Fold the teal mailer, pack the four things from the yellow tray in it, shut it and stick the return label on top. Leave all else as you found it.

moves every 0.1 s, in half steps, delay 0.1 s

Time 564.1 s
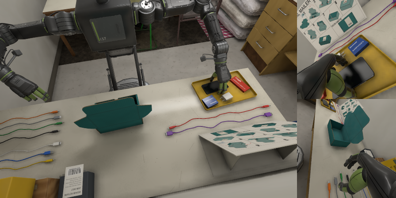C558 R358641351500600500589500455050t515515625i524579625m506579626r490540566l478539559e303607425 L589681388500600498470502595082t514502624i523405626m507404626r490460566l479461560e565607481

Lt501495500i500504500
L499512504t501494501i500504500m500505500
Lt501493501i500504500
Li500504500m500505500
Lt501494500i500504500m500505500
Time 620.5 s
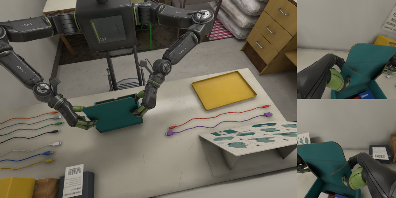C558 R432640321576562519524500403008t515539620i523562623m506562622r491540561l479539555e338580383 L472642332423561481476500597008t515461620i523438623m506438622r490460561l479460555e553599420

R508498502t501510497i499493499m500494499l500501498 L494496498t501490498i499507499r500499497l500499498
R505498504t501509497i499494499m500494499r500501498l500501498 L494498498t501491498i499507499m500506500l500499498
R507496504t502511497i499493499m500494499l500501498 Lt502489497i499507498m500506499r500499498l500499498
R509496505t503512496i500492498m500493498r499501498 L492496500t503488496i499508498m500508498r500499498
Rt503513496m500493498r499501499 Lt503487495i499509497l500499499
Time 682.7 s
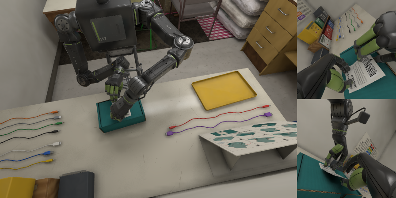C558 R447657353487562422490421439020t515528625i523563625m506563625r490541566l479540559e385678408 L455663334499600500591501542023t515473624i523435625m506435625r490460566l479461559e530615397

L499520502
Lt501499501i501499500m501499501
hold
Lt501496500i500501500m500501500r500500499
Rt499499500 Lt501492498i499504499m500503499r500500497l500500498
Lt500494498i499503499m500502499
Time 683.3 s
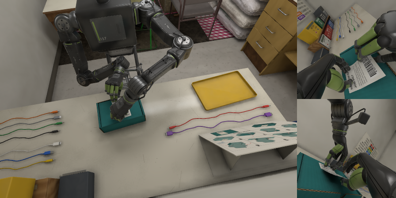C558 R447657353487562422490421439020t515528625i523563625m506563625r490541566l479540559e385678408 L455663334500600500591500542023t515473624i524435625m506435625r490460566l479461559e529614397

R499500498 Lt500496499i500501500m500501500r500500497l501500497
Lr500500497
Lt501495499l500499498
R496498499 Lr500499497l500500498
Rt500500499 Lt500495500l500499498
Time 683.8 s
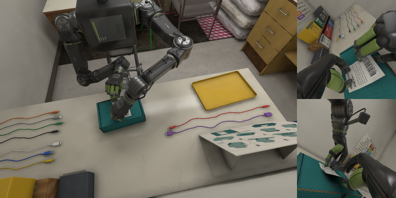C558 R447657353487562422490421439021t514527625i523563625m506563625r490541566l479540559e385678408 L456663334500600500591500542019t515472623i523438625m506437624r490460561l479460556e530615397

Lt500496500
R495500495509500498500 Lt500497500
R496498493524498496500 Lt500498500i500498500m500498500r499500501l500500501
R494498490532496497500t500501500e519496493
R495498488532496497500e520494489 Lt500499500r500500502l500501502
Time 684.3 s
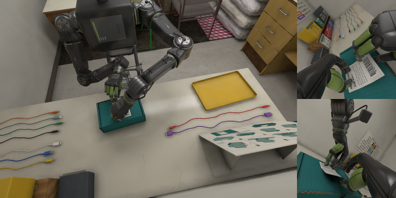C558 R447657352489571430490429430021t515527624i523563625m506563625r490541566l479540559e388678408 L456663335500600500591500542020t515472624i523437625m506436624r490459560l479459554e530615397

R495498488532496497500 Lr500500502
R496496491533496495500 Lt501497500m500501500
R496498493532496497500t498501501e521488483 Lt501494499i500501500r500500499l501500499
R496498493530494496500t497501501e511480468 Lt501492499i500502500m500502500r500499497l501499498
R498498491528494497500t499501500e507476462
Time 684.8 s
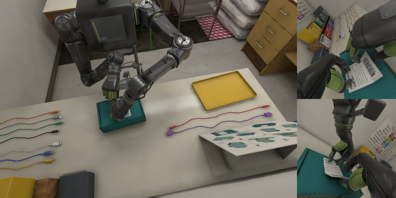C558 R447658350495589454491454412020t515528624i523563625m506563625r490541566l479540559e393675403 L456663334500600500591500542021t515472624i523436625m506436624r490459561l479460555e529615397

R498498493525494499500t500503500e504476464 Lt501493499r500499497l500499498
R497498495519496499500 Lt501495499i500499500m500499500l500499498
Lt500497499l500500499
Lt500498500m500498501r500500501l500501501
Lr500501502l500501502
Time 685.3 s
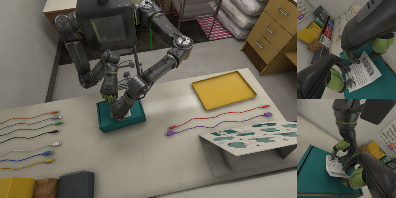C558 R447658350497595469494469405017t515531625i523563625m506563625r490541566l479540559e394672399 L456663334500600500591500542019t515472623i523437624m506437624r490458558l478459553e530615397

R498500501 Lt500495499i500499500m500500501
R497500510
R493500523502498499500e504510516 Lt500495499m500499500r500499500l501500500
R487498532504492499500e501516527 Lm500499500
R481494536502486499500t500497500i500502500m500502500e494520529 Lt501493499i500501500r500499499l500500499
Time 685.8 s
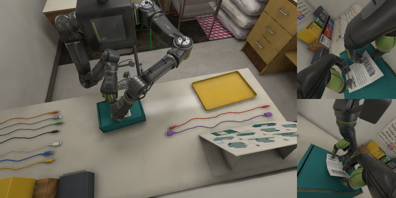C558 R446658353498595470495470405017t515531625i523563625m506563625r490541566l479540559e394674402 L456663334500600500591500542020t515472623i523437624m506437624r490459560l479460554e530615397

R475490530500478500500i500503500m500503500e479516521 Lt501492499i500502500m500501500r500499498l500499498
R466484517502470501500t500497500 Lt501490499i500503500m500502500r499499497
R462480504502466501500 Ll500499498
R462480493500466500500 Lt501493499i500501500m499500500
R462480487500466500500e444494484 Lt500502501i500495501m500495501r500501502l501501501
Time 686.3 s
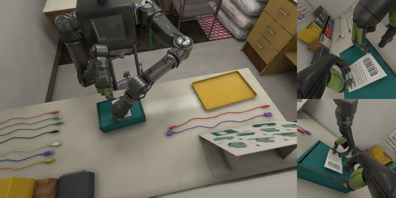C558 R439654359506596471519471406023t515528625i523566625m507566625r490541566l479540559e385676404 L456663335500600500591500542016t515471624i523439624m506439624r490457557l478459552e530615397

R459482484500466500500e430486474 Lr500502505l501502505
R459482482500470500500e433486479
R474490489501482498500e463492492 Lr500501503
R493496496e490498499 Li501498500r500500502l500500502
Lr500500502l500500502
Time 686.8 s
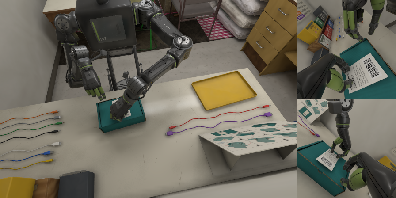C558 R430650355513596473541470414024t515528625i523566625m507566625r490541566l479540559e372674400 L455663334500600500591500542024t515474625i523435625m506434625r490459562l479461557e529615397

R500500500500500500500 L500500500500500500500r500500502
Lm500500501r500500502l500500502
L500500500i500501500r500500502
Lt500499500
hold
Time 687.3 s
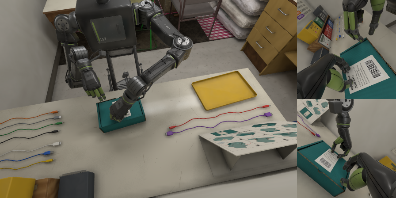C558 R430650355513596473541471414024t515528625i523566625m507566625r490541566l479540559e372674400 L455663334500600500591500542024t515473625i524434625m506434625r490459565l478461559e529614396

R499498502
R490492497500492500500 Lt500499499
R477486492499480502500t500496500i500504500m500504500
R459482482501472502500t500493500i500506500m500506500
R445482474502468501500i500506500
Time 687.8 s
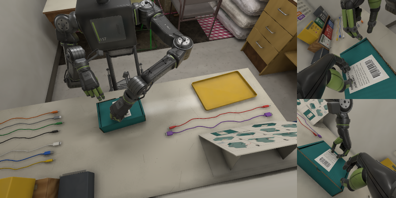C558 R427648354514596475550471418027t515526625i523568625m507568625r490541566l479540559e367672399 L455663334500600500591500542023t515472624i524434625m506434625r490459566l478461560e530615397

R436480463502468501500
R432480456502468501500
R429480449502468501500 Lt500500501
R426482446502470501500
R425484441502472501500e467466478
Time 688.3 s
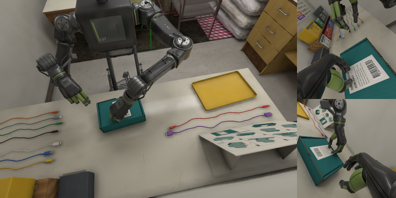C558 R408644342520596482572473436037t514521625i523573625m507572625r490541566l479540559e352665396 L455663334500600499591500542023t515472624i524434625m506434625r490459566l478461560e530615397

R429484442501476502500e476464474
R456490465501486502500
hold
R501498502 Lt500500499m501499500
hold
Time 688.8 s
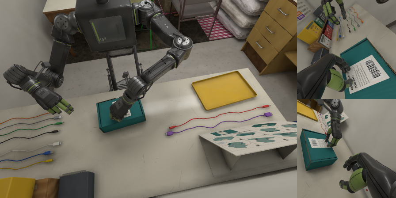C558 R396641332522597486581474447037t514521625i523573625m507572625r490541566l479540559e348660393 L455663334500600500591500542022t515472625i524434625m506434625r490459566l478461560e530614397

hold
Lm500499500
Lm500498500
R505498504
Lt500500501
Lm499499501
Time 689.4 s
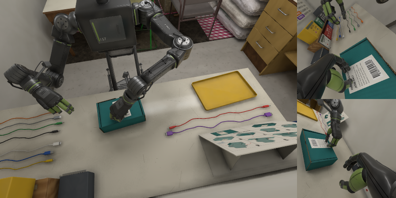C558 R396641333521597486581474447037t514521625i523573625m507572625r490541566l479540559e348660393 L455663334500600500591500542023t515472624i524434625m507433625r490459566l478461560e530615397

hold
Lt500501500m500500501
L501498502t500501500m500501500
L501492502
L502490507500502500500t500507500i500494500m500493500
L501492517500508500500m500493500
L499500527500512500500t500505500m500495500
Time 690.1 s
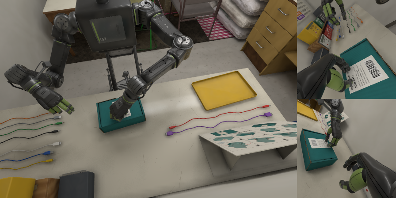C558 R396641333521597486581474447037t514521625i523573625m507572625r490541566l479540559e348660393 L455662335500600500591500541029t515475625i524431625m506430625r490459566l478461560e530614397

L500506531499512502500
L501512525499508502500
L501518513500504500500
L500522506
L501522504
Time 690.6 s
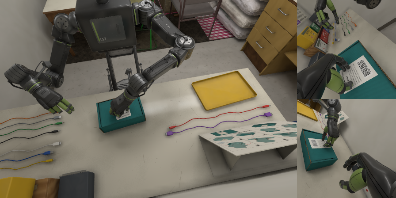C558 R397641333521597486581474447037t514521625i523573625m507572625r490541566l479540559e348660393 L455663340500600499594501534035t513478624i524428625m506428625r490459566l478461560e532616398

R500500500 L501518504t502501500
L501506502t503500500
L499502512
L493502533i500499500
L489506538
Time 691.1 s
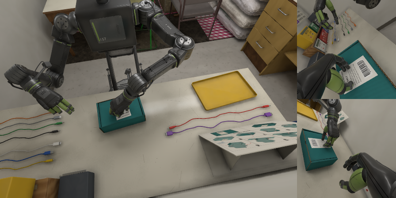C558 R396642332521597486581474447037t514521625i523573625m507572625r490541566l479540559e348660393 L454663341500600500594500534035t515479624i524428625m506428625r490459566l478461560e533616399

L493516523t501500501m500499501e505500504
L499522510
hold
L501518504m501499501
L501508504t503501501
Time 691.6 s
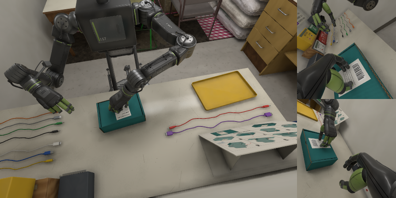C558 R396641333521597486581474447037t514521625i523573625m507572625r490541566l479540559e348660393 L453663345500600499594500534035t514479624i524427625m506428625r490459566l478461560e534615399

L498502514
L491502533t503501500
L490508537m500498501
L495518524
L499524510t501500500
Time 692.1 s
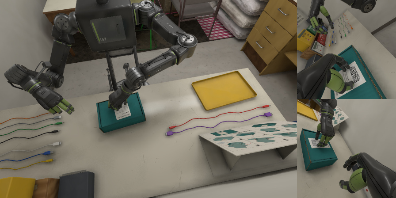C558 R396641333521597486581474447037t514521625i523573625m507572625r490541566l479540559e348660393 L451663350500600499594501534036t516479625i524427625m506428625r490459566l478461560e536615401

hold
L503518505t501499500
L503508505
L498502514m501497501
L491502531
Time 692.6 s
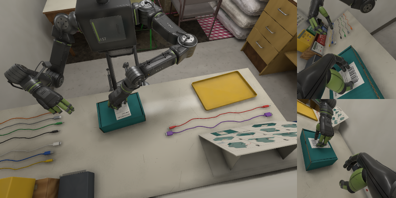C558 R396642333521597486581474447037t514521625i523573625m507572625r490541566l479540559e348660393 L451663350500600499594500534036t516479624i524427625m506428625r490459566l478461560e536615401

L490508537
L495518524t499500500m500498501
L499524510
hold
hold
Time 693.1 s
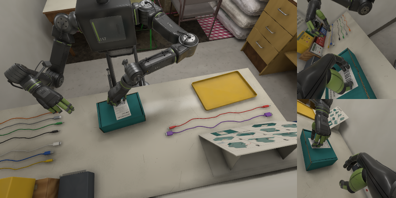C558 R396641333521597486581474447037t514521625i523573625m507572625r490541566l479540559e348660393 L449664355500600498594501534036t514479624i524427625m506427625r490459566l478461560e536615402

hold
Lt502499500
hold
Lt502500501
L503518505t501495500i499502500m500502500l501500499
L503508505t502491499i499504499m500504499r500500497l501500497
L513502506t502489498i499505499m500506499
L536502506t502492499m500504500r500500497e522500519
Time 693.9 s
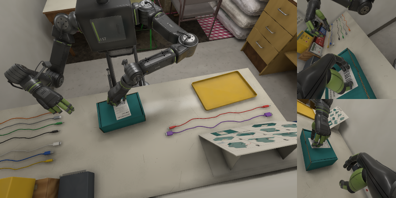C558 R396642333521597486581474447037t514521625i523573625m507572625r490541566l479540559e348660393 L450664355500600500594500534031t514476624i523430625m506430624r490459564l479461558e537615402

L543504504t501498500i500500501m500500501r500500497l501500498e528502525
L526512503t500504501i500498501l500500498e517504515
L510518503t499509502i501496501m500495501r500500502l500500502
L506520502t499508501i501496501r500499504l500500504
L506516502t499510501m500495501
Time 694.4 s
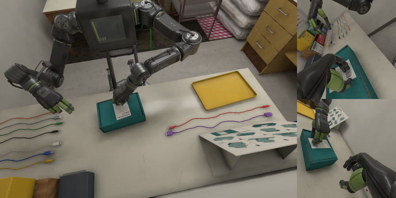C558 R396641333521597486581474447037t514521625i523573625m507572625r490541566l479540559e348660393 L456664355499600499594502534025t516471623i523431625m506431624r490460563l479461557e541615405

L505506504t499511502i501495501m500494502r500500502
L510500488t499511502i501495501
L519498455t499508501i501496500m500495501r500501501
L522504444i500498500
L513514468t499502500i499500500m500500499
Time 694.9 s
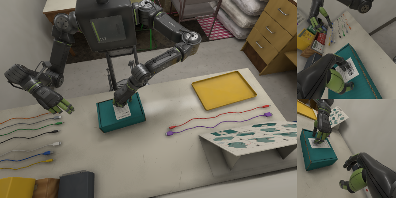C558 R396641333521597486581474447037t514521625i523573625m507572625r490541566l479540559e348660393 L458663349500600500594501534042t515483625i524426626m506425625r490460566l479461559e539615403

L507520491t499499500i499502500m500500501
Lt497498500m500501501
L504516499t496496500i500503500
L504506499t496495499
L511500484t495494499i500503499m500501501
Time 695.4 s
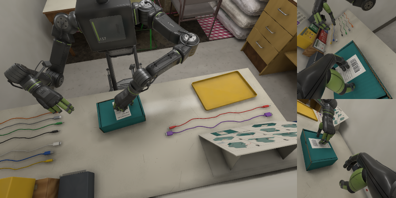C558 R396641333521597486581474447037t514521625i523573625m507572625r490541566l479540559e348660393 L459663347500600499594501534042t517484625i524427626m507426625r490460566l479461559e538616403

L522498452t497495499
L522502446t501498500i499500500
L513514470i500499501e486504490
L504520493
L504520501t501500500
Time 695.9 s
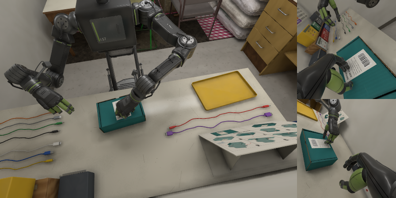C558 R396641333521597486581474447037t514521625i523573625m507572625r490541566l479540559e348660393 L462663338499600499594501534035t515479624i524428626m507429625r490460566l479461559e535616400

L504516501i500499500
L504506501m499497502
L495500496
L473498484
L464504481
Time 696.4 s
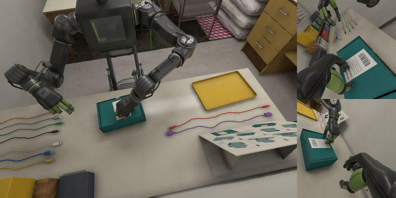C558 R396641333521597486581474447037t514521625i523573625m507572625r490541566l479540559e348660393 L461663337500600500594500534035t515479624i524428626m506430625r490460566l479461559e532616399

L477514492m500495501
L494520500
Lt499498500m500493502
Lm501493502
hold
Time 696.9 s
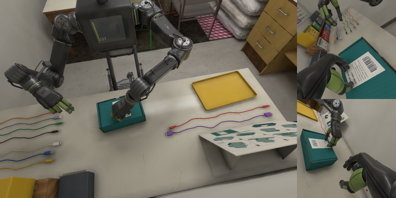C558 R396641333521597486581474447037t514521625i523573625m507572625r490541566l479540559e348660393 L457663335500600499594500534036t515480624i523428625m506430625r490460566l479461559e530616397

Lt499497501
Lm501493502
Lt499496500m501493502
L501508504502498501500t499498500i500499500m501492501
L507476506502492501500m500492501
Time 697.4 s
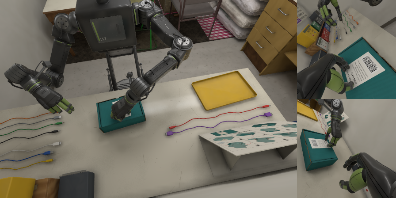C558 R396641333521597486581474447037t514521625i523573625m507572625r490541566l479540559e348660393 L457663335500600500594500535037t515479625i524427626m506427625r490460566l479461559e530616397

L525450515499486502500i500499500e532470519
L554440530498480501500t500501500m500501500e554462536
L577450545500476500500m500505499e571470558
L587462552502474501500e572480568
L587464552500474500500t500503500i500498500e570480576
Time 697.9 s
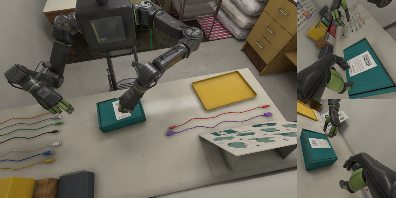C558 R396641333522597486581474447037t514521625i523573625m507572625r490541566l479540559e348660393 L473651343500600500585500552038t515479625i524427626m507425625r490460566l479461559e545608409

L584468555500474500500e560482575
L579466560502474501500
L575464565502474501500
L572466570502474501500
L569468573501474498500
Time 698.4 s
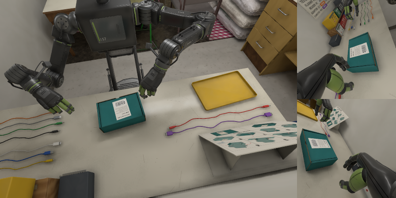C558 R397641333522597486581474447037t514521625i523573625m507572625r490541566l479540559e348660393 L495642359499600500569501572041t514482625i524425626m507425625r490460566l479461559e561604433

L553476561501480498500
L527488530502490501500
L504496507
hold
hold
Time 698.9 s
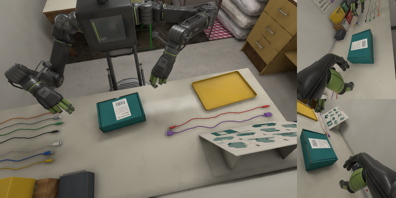C558 R397641333521597486581474447037t514521625i523573625m507572625r490541566l479540559e348660393 L502639367499600500562500578041t514482625i524425626m507425625r490460566l479461559e564604443

hold
hold
L499498502
hold
hold
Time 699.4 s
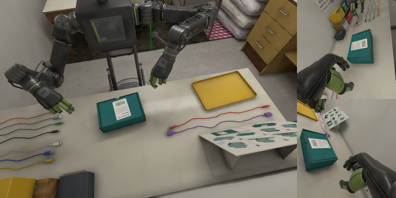C558 R397641333521597486581474447037t514521625i523573625m507572625r490541566l479540559e348660393 L502639367500600500562500578041t514482625i524425626m507425625r490460566l479461559e564604443

hold
hold
hold
hold
hold
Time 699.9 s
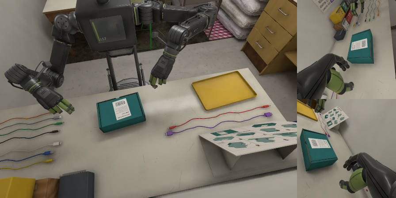C558 R397641333521597486581474447037t514521625i523573625m507572625r490541566l479540559e348660393 L502639367500600500562500578041t514482625i524425626m507425625r490460566l479461559e564604443

done
